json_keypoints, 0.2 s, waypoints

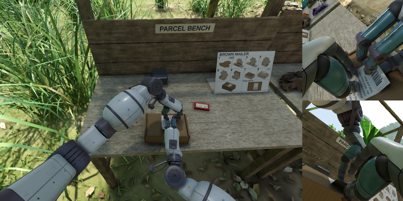R 551 -96 117, 86 -8 -50, 50 -5 87, 24, tips 22 31 154, 29 76 154, 6 76 154. L 619 -112 99, 0 2 -100, 2 100 2, 16, tips 21 -39 153, 30 -75 154, 6 -76 154. Base. Head 0 46. Camera 114 1 766, 70 0 -72, 0 -100 0
{"right": {"points": [447.3, -85.9, 177.1, 539.6, -95.0, 97.7, 561.8, -97.0, 136.2], "thumb": [21.7, 31.4, 154.1], "index": [29.5, 76.2, 154.2], "middle": [5.7, 76.4, 154.1]}, "left": {"points": [618.5, -114.5, 218.7, 619.4, -93.8, 99.1, 618.6, -129.6, 98.3], "thumb": [21.4, -39.3, 153.1], "index": [29.8, -74.8, 154.0], "middle": [6.0, -76.4, 154.1]}, "base": [0.0, 0.0, 0.000], "head": [0.000, 0.799]}

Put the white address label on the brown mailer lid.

{"right": {"points": [432.5, -84.2, 180.3, 528.1, -93.2, 106.9, 543.2, -94.7, 133.0], "thumb": [21.7, 38.4, 152.1], "index": [29.4, 77.2, 154.5], "middle": [5.7, 77.8, 154.9]}, "left": {"points": [619.3, -114.5, 204.6, 619.7, -86.8, 85.6, 619.0, -132.3, 83.7], "thumb": [20.6, -38.5, 153.2], "index": [29.8, -90.1, 157.0], "middle": [5.0, -79.4, 156.0]}, "head": [-0.002, 0.799]}
